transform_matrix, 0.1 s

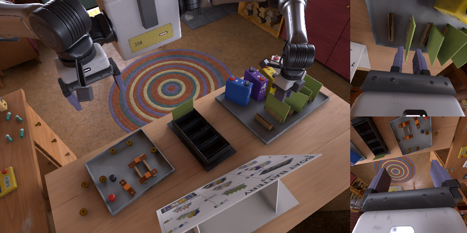R 525 -303 425, 0 0 -100, 0 -100 0, 94. L 606 275 137, 0 0 -100, -10 100 0, 24. Base. Camera 954 -295 799, -57 23 -79, 48 87 -10
right matrix: 1.000 -0.001 -0.001 0.525 -0.001 -1.000 0.000 -0.303 -0.001 0.000 -1.000 0.425; gripper: 0.094
left matrix: -0.995 -0.100 -0.002 0.606 -0.100 0.995 -0.002 0.275 0.002 -0.002 -1.000 0.137; gripper: 0.024
base: 0.000 0.000 0.000

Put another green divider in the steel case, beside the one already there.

right matrix: 1.000 -0.001 -0.001 0.526 -0.001 -1.000 0.000 -0.303 -0.001 0.000 -1.000 0.425
left matrix: -0.995 -0.100 -0.002 0.606 -0.100 0.995 -0.002 0.275 0.002 -0.002 -1.000 0.129
